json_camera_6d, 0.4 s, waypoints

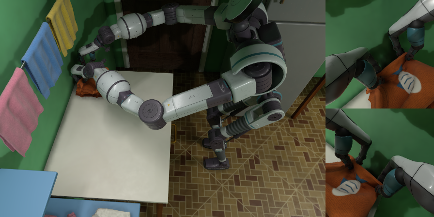R -499 -279 1561, -25 68 69, -94 1 -35, 2, tips 22 38 153, 28 60 154, 5 60 154. L -505 -180 1491, -22 42 88, 91 42 2, 1, tips 22 -39 153, 29 -61 154, 7 -59 154. Base. Camera 1963, 1 -59 -81
{"right": {"position": [-0.499, -0.279, 1.561], "rotation": [0.246, 0.734, -0.632, -0.936, 0.010, -0.352], "gripper": 0.002, "thumb": [0.022, 0.038, 0.153], "index": [0.028, 0.060, 0.154], "middle": [0.005, 0.060, 0.154]}, "left": {"position": [-0.505, -0.180, 1.491], "rotation": [0.365, -0.801, 0.474, 0.906, 0.424, 0.020], "gripper": 0.001, "thumb": [0.022, -0.039, 0.153], "index": [0.029, -0.061, 0.154], "middle": [0.007, -0.059, 0.154]}, "base": [0.000, 0.000, 0.000]}

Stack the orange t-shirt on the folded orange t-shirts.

{"right": {"position": [-0.500, -0.279, 1.562], "rotation": [0.247, 0.735, -0.632, -0.936, 0.010, -0.353], "gripper": 0.021, "thumb": [0.021, 0.038, 0.153], "index": [0.030, 0.081, 0.154], "middle": [0.006, 0.080, 0.155]}, "left": {"position": [-0.506, -0.180, 1.491], "rotation": [0.365, -0.801, 0.474, 0.905, 0.424, 0.020], "gripper": 0.022, "thumb": [0.022, -0.038, 0.153], "index": [0.030, -0.083, 0.156], "middle": [0.006, -0.081, 0.155]}, "base": [0.000, 0.000, 0.000]}
